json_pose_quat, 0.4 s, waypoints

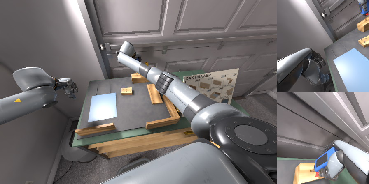R 793 -232 194, 3 -9 -100, 73 -68 8, 36, tips 9 20 122, 25 68 125, 6 75 125, -14 65 120. L 562 205 238, 1 0 -100, -100 1 -1, 30, tips 17 -24 123, 26 -70 125, 6 -70 124, -15 -70 121. Base. Camera 124 -26 635, 62 -22 -75, -33 -94 0
{"right": {"position": [0.793, -0.232, 0.194], "rotation": [0.048, 0.917, 0.396, -0.004], "gripper": 0.036, "thumb": [0.009, 0.020, 0.122], "index": [0.025, 0.068, 0.125], "middle": [0.006, 0.075, 0.125], "ring": [-0.014, 0.065, 0.120]}, "left": {"position": [0.562, 0.205, 0.238], "rotation": [0.003, -0.703, 0.711, -0.003], "gripper": 0.030, "thumb": [0.017, -0.024, 0.123], "index": [0.026, -0.070, 0.125], "middle": [0.006, -0.070, 0.124], "ring": [-0.015, -0.070, 0.121]}, "base": [0.000, 0.000, 0.000]}

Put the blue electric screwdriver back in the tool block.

{"right": {"position": [0.793, -0.232, 0.186], "rotation": [0.045, 0.917, 0.396, -0.004], "gripper": 0.020, "thumb": [0.020, 0.065, 0.104], "index": [0.024, 0.043, 0.115], "middle": [0.006, 0.059, 0.120], "ring": [-0.014, 0.060, 0.119]}, "left": {"position": [0.563, 0.206, 0.238], "index": [0.026, -0.069, 0.125], "middle": [0.006, -0.070, 0.125]}}
